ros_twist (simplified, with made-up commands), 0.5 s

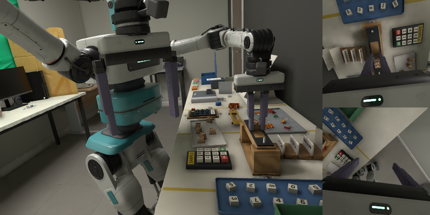R 385 -331 240, 0 -1 -100, -48 -88 0, 128. L 545 17 105, 0 0 -100, -93 -37 0, 21. Base. Camera 639 -630 378, -55 78 -29, 83 54 -12

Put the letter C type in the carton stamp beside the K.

right_twist: {linear: {x: 0.000, y: 0.000, z: 0.000}, angular: {x: 0.00, y: 0.00, z: 0.00}}
right_gripper: {position: 0.128}
left_twist: {linear: {x: 0.000, y: 0.001, z: 0.016}, angular: {x: 0.01, y: -0.01, z: 0.00}}
left_gripper: {position: 0.036}
cmd_vel: {linear: {x: 0.000, y: 0.000}, angular: {z: 0.000}}
